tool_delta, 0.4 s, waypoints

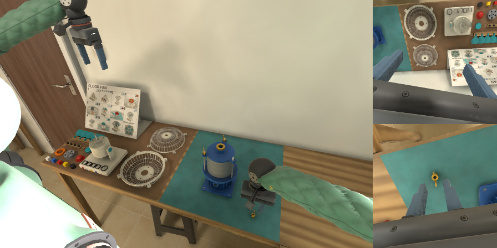R 200 732 432, 0 100 0, -92 0 38, 30. L -358 236 739, 0 100 0, -78 0 63, 110. Base. Camera 1571, -5 59 81, 100 8 0

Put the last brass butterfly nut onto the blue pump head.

R499500544500500505500 L500500500
